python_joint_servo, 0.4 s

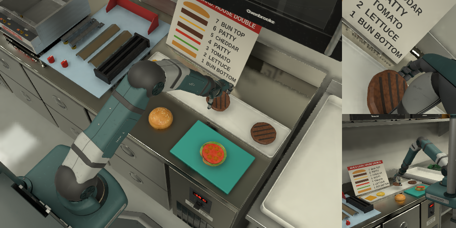R joints 8 51 92 -1 0, 706 -76 61, 2 -1 -100, 99 -14 2, 94, tips 15 -9 124, 22 99 125, 4 101 125. Torso joints 735. Base. Camera -46 -446 1207, 42 35 -84, 61 -79 -3
arm.servo_j([0.140, 0.883, 1.601, -0.009, -0.004])
arm.gripper.move(0.094)
arm.move_thumb(0.015, -0.009, 0.124)
arm.move_index(0.022, 0.099, 0.125)
arm.move_middle(0.004, 0.101, 0.125)
torso.move(0.735)
base.move(0.000, 0.000, 0.000)

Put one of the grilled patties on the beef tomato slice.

arm.servo_j([0.140, 0.865, 1.603, 0.008, -0.004])
arm.gripper.move(0.080)
arm.move_thumb(0.015, -0.003, 0.126)
arm.move_index(0.021, 0.092, 0.126)
arm.move_middle(0.004, 0.101, 0.126)
